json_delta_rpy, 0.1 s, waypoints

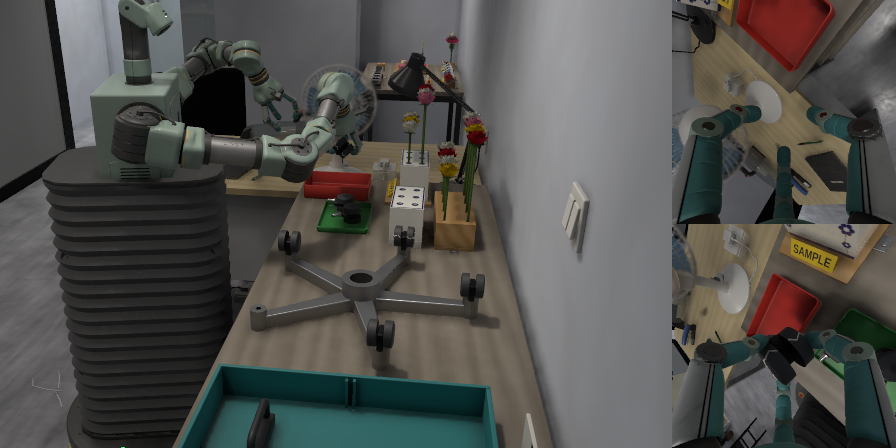R 556 180 184, 15 54 -82, -21 -80 -57, 49, tips 0 -29 146, 29 17 146, -30 17 146. L 388 373 217, 44 24 -87, -50 -74 -46, 60, tips 0 38 147, 33 -19 147, -33 -19 147. Base. Camera 329 -1728 742, 10 92 -39, 99 -10 1

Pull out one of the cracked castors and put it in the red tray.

{"right": {"position": {"x": -13.7, "y": 61.8, "z": -20.0}, "rotation": {"roll": -2.0, "pitch": -3.1, "yaw": 0.8}, "grip": 0.24, "thumb": {"thumb_x": 0.0, "thumb_y": 30.1, "thumb_z": -15.3}, "index": {"index_x": -33.2, "index_y": -22.7, "index_z": -19.0}, "middle": {"middle_x": 36.0, "middle_y": -23.8, "middle_z": -22.0}}, "left": {"position": {"x": -13.7, "y": 61.8, "z": 10.0}, "rotation": {"roll": 3.9, "pitch": -1.5, "yaw": 1.9}, "grip": 0.43, "thumb": {"thumb_x": 0.0, "thumb_y": -0.1, "thumb_z": 0.0}, "index": {"index_x": 0.3, "index_y": -0.1, "index_z": 0.1}, "middle": {"middle_x": 0.1, "middle_y": 0.0, "middle_z": 0.1}}, "base": {"forward": -0.4, "left": 0.1, "turn_left": 0.0}}
